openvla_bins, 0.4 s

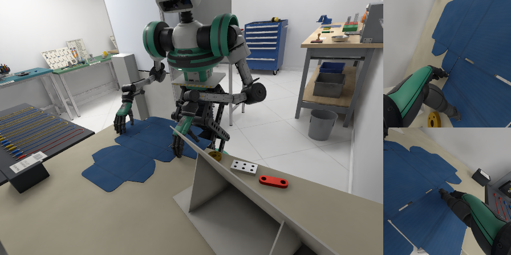R -345 -4 1117, 20 91 37, -35 42 -84, 17, tips 69 88 87, 30 116 117, 7 124 124, -19 116 119, -43 99 103. L -19 86 865, 35 87 34, 75 -48 46, 96, tips 15 12 123, 21 -98 126, 4 -106 125, -12 -107 122, -28 -104 102. Base. Camera 1333, -11 -85 -51

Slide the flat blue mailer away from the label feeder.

99 114 112 121 106 120 92 128 128 128 130 144 118 127 147 117 127 144 117 125 140 120 134 102 116 133 141 137 255 128 128 128 128 123 128 128 128 128 128 128 128 128 128 128 128 128 128
